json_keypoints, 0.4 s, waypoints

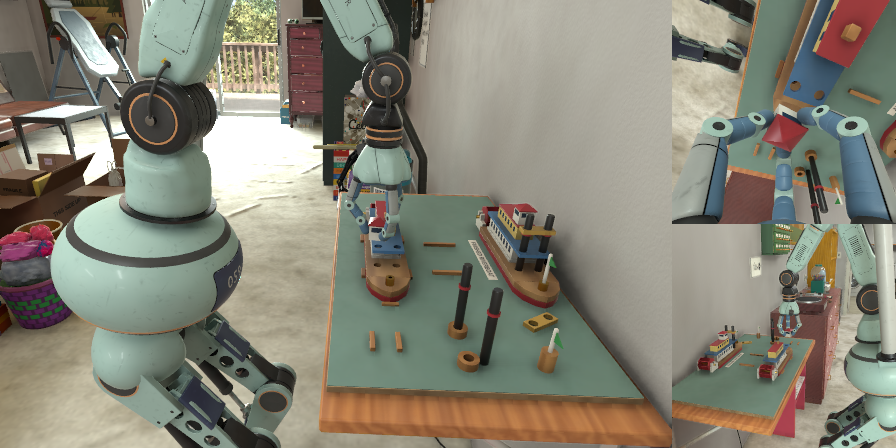R 322 -11 130, 0 0 -100, 100 -10 0, 29, tips 0 -20 146, 22 12 146, -19 11 146. Base. Camera 316 -703 451, -9 90 -42, 99 11 1
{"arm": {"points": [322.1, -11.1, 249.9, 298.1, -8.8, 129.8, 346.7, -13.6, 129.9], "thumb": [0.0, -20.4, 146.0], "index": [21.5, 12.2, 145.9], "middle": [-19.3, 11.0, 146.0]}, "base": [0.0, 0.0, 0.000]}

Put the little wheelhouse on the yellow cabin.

{"arm": {"points": [332.7, 72.4, 267.0, 316.4, 72.5, 146.9, 350.5, 74.5, 147.1], "thumb": [0.0, -9.8, 141.6], "index": [7.3, 4.6, 139.4], "middle": [-5.2, 3.5, 138.8]}}
